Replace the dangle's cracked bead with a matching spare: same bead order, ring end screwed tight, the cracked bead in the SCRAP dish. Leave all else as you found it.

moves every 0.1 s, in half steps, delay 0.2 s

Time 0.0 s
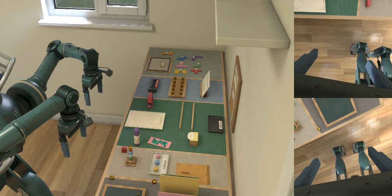C533 R431707489500600500465500406110e382665434 L433720589500600501465501406110e384682642

hold
B501501500
B504505500
B507510500
B511516500
B515521499
B519525499
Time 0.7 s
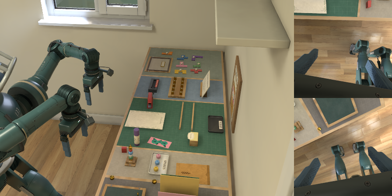C533 R433707490501600500465501406110e384665435 L435720590500600501465501406110e386682644

B521528499
B524532499
B526535499
B527537499
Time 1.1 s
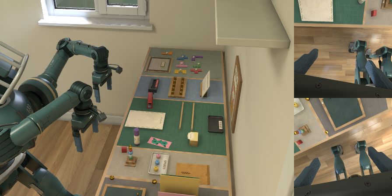C533 R443707497501600500465501406110e394665442 L446720597500600501465501406110e396682650

B528538499
B528538499
B528538499
B528538499
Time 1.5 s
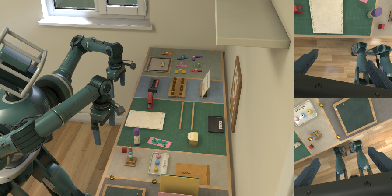C533 R459707507501600500465500406110e409665452 L462720607500600501464501407110e412682660

B527536499
B525534499
B523531499
B520527499
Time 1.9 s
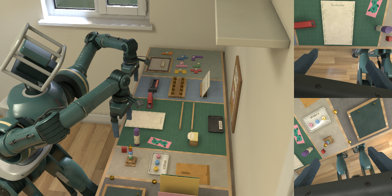C533 R475707517500600500465500406110e425665462 L478720617500600501464501407110e429682671

B517523500
B514519500
B510514500
B506509500
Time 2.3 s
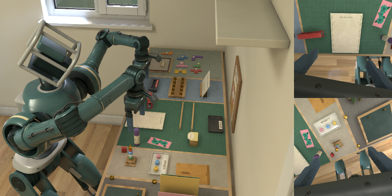C533 R488707525500600500464500407110e437665470 L491720625500600501464501407110e441682678

hold
hold
hold
hold
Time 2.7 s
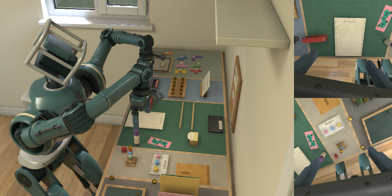C533 R492707528500600500464500407110e442665473 L495720628500600501464501407110e446682681

hold
R491514509500516500460
R482530518500534500460
R477538523500560500460
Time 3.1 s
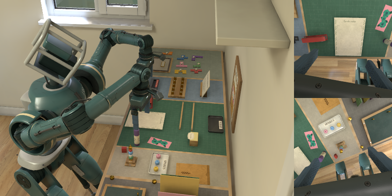C533 R491707527500600500464500407110e442665473 L495720628500600501464501407110e446682681

R479536524500580500460
R479536522500592500460e491480511
R479536522500594500460e488476515
R481536520500596500460e490478515
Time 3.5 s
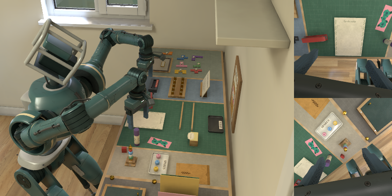C533 R488714532501600500432500427080e441664473 L495720628500600501464501407110e446682681

R481536520500594500467e492480517
R482536518500594500500e492478519
R484538516500594500500e489478523
R484538516502594500500e491478525
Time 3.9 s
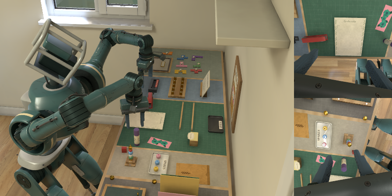C533 R484722536500600500401500486044e439659476 L495720628500600501464501407110e446682681

R486540514500594500500e493478527
R488540513500594500500e492478531
R488542513500594500500
R489546511500592500500
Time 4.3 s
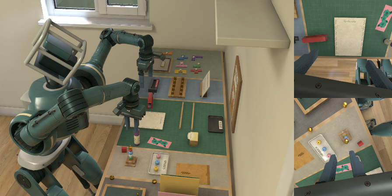C533 R480730539500600500414500551029e437655481 L495720628500600501464501407110e446682681

R491550509500586500500
R493548505500558500500
R498540504500528500500
R500524500500508500500
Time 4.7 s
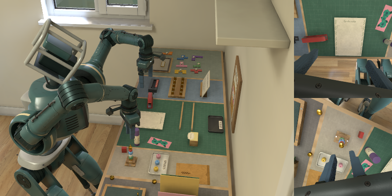C533 R478739542500600500462500592029e436652489 L495720628500600501464501407110e446682681

hold
hold
hold
R499510494500500500496
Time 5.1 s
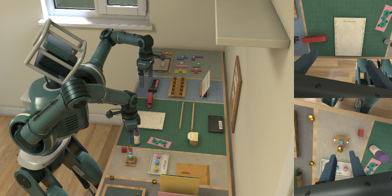C533 R478745542500600500474500597029e438652491 L495720628500600501464501407110e446682681

R498524488
R497538490
R499544496
R500538500
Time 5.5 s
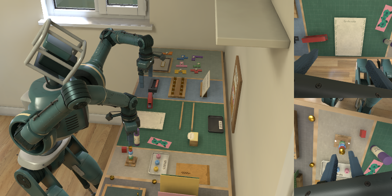C533 R477748541500600500474500597025e438653491 L495720628500600501464501407110e446682681

R500526500
R500512500
R500504500
hold
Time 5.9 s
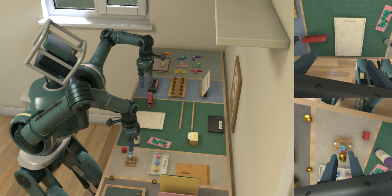C533 R477755540500600500474500597025e441656492 L495720628500600501464501407110e446682681

R500500500500500500482
hold
hold
hold
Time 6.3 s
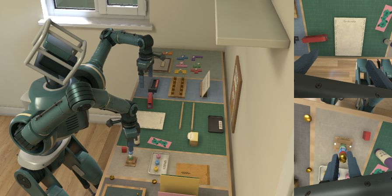C533 R477755540500600500474500597016e441656492 L495720628500600501464501407110e446682681

hold
hold
R500500500500464500500e503506494
R500500500500428500500
R500500500500402500500
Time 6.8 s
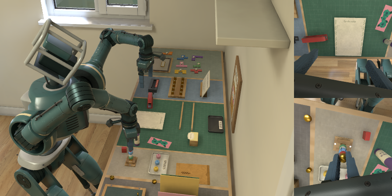C533 R477755540500600500474500597015e441656492 L495720628500600501464501407110e446682681

R500500500500390500500
R500500502502384500500
R500500502502382502500e516534468
R500500502502382502500
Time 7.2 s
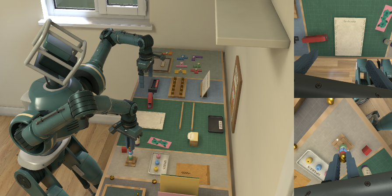C533 R477755540500600499416501554015e444661487 L495720628500600501464501407110e446682681

R500500502502384502500
R498500500502384500500e511534475
R498500500502384500500
R500500500500384500500
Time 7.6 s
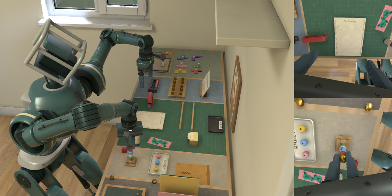C533 R478755540500600500401500484015e447668480 L495720628500600501464501407110e446682681

R500500502500384502500e510530485
R500500502500382502500
R500500502502382500500e506524487
R500500502502384500500
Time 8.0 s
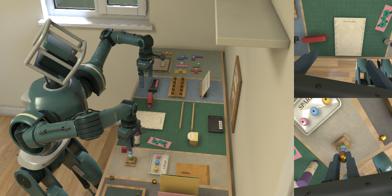C533 R477755540500600499454499411015e449675476 L495720628500600501464501407110e446682681

R500500502502386500500
R500500502502394500500
R500502502502410500510e503516492
R500502502502456500507
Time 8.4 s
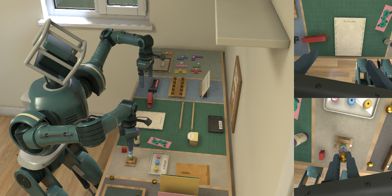C533 R477755540500600499525499403015e451680474 L495720628500600501464501407110e446682681

R500500500500502500500
R500500500500538500500
R500500500500560500500
R500500500500584500500
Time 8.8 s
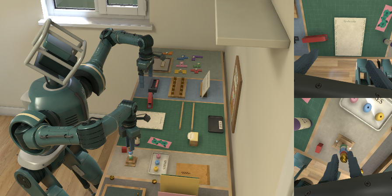C533 R478755540500600500554499416022e451682473 L495720628500600501464501407110e446682681

R500500498500604500500e493476507
R500500500500614500500
R500500500500616500500
R500500500500616500500e492470515
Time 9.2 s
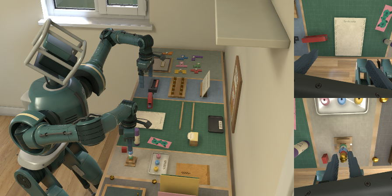C533 R477755540500600500494500400022e450679474 L495720628500600501464501407110e446682681

R500500498498616500500
R500498500498616500500
R500500500500618500500e490468519
R500500498500618498500
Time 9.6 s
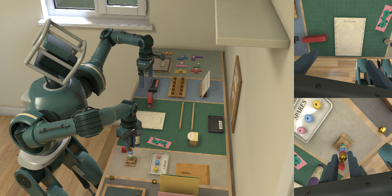C533 R477755540500600500429500429022e449673477 L495720628500600501464501407110e446682681

R500500500500616500500
R500500500500616500500
R502500500498616500500e486464531
R500498500498616500500
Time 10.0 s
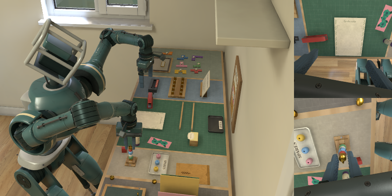C533 R477755541500600500401500515022e446666481 L495720628500600501464501407110e446682681

R500498500500616498500
R500500498500616498500e481466538
R500500498500616500500
R502500500500616500500
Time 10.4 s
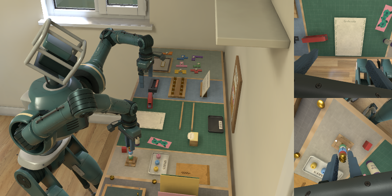C533 R477755540500600500445500583022e443659488 L495720628500600501464501407110e446682681

R502500500500612500500
R500498500500596500500
R500498500500572500500e491488521
R500500500498540500500
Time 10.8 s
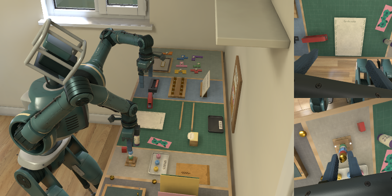C533 R478755540500600500513500599022e440653496 L495720628500600501464501407110e446682681

Re502502498
R500500500500502500500
R500500500500500500486
hold
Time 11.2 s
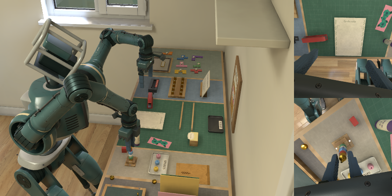C533 R478755540500600500546500589022e438651499 L495720628500600501464501407110e446682681

hold
hold
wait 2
R500500500502468500500
R498500500502436500500
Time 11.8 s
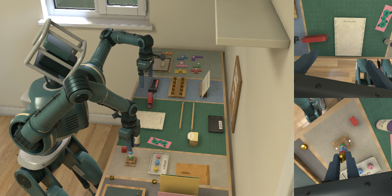C533 R478755540500600500546500589015e439652499 L495720628500600501464501407110e446682681

R498500502502408500500
R498500502500394502500
R500500502500386502500
R500502500502384500500e517534462
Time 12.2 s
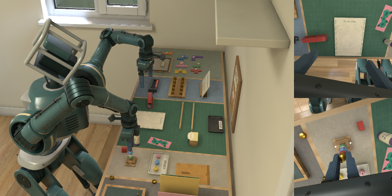C533 R477755540500600500509500600015e441655493 L495720628500600501464501407110e446682681

R500502500502384500500
R500500500502384500500
R500502502502384502500
R500502502502382502500e513534473
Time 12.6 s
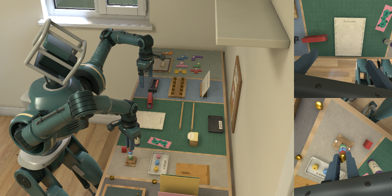C533 R477755540500600500433500574015e444661486 L495720628500600501464501407110e446682681

R498502502502382500500
R498502500502384500500
R498502500500384502500
R500502500500384502500e510530485
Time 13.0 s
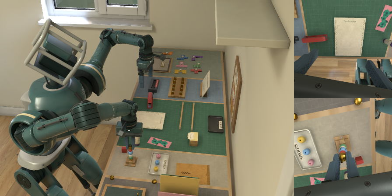C533 R478755540500600500400500500015e447669480 L495720628500600501464501407110e446682681

R500502502500384502500
R500502502502382502500
R500502502502382500500e508526487
R500502500502384500500
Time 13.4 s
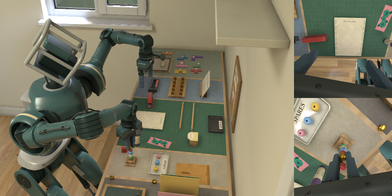C533 R478755540500600499433500426015e449675476 L495720628500600501464501407110e446682681

R500502502502384500500
R500502502502386500500
R500502502502398500500e503518494
R500502502502420500510
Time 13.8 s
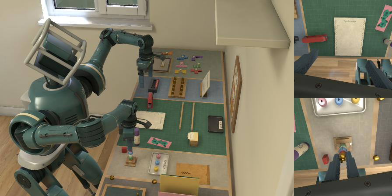C533 R477755540500600500510500400015e451681473 L495720628500600501464501407110e446682681

R500502502500464500507
R500502502500506500500
R500500500500538500500
R500498500500560500500
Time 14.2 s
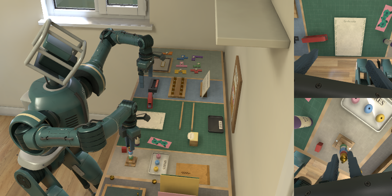C533 R478755540500600500560500420021e451684472 L495720628500600501464501407110e446682681

R500498500500584500500
R500500500500604500500e495474509
R500500500500614500500
R500500500500616500500
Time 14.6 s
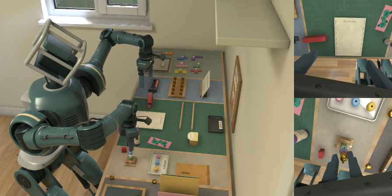C533 R478755540500600500524500403022e451682473 L495720628500600501464501407110e446682681

R500500500500616500500
R500500500498616500500e492470515
R500500500498618500500
R500500500500618500500
